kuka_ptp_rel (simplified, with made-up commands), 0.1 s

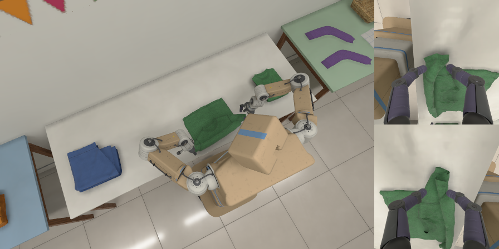R joints 81 40 -112 112 -58 -19 -23, 336 -239 67, 9 11 -99, -100 0 -9, 41, tips 0 -29 146, 0 28 146. L joints 85 33 -122 123 -51 -24 1, 274 191 67, 6 -16 -98, 98 18 3, 41, tips 0 29 146, 0 -28 146. Torso joints 566. Base. Camera -28 331 1512, 30 -12 -94, -43 -90 -2

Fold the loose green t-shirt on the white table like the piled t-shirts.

R: PTP_REL {A1 0.76, A2 -0.14, A3 0.15, A4 0.19, A5 -0.70, A6 0.65, A7 -0.68}
R: GRIP(40.7)
L: PTP_REL {A1 0.85, A2 -0.39, A3 0.17, A4 0.50, A5 -0.85, A6 0.26, A7 0.15}
L: GRIP(40.8)
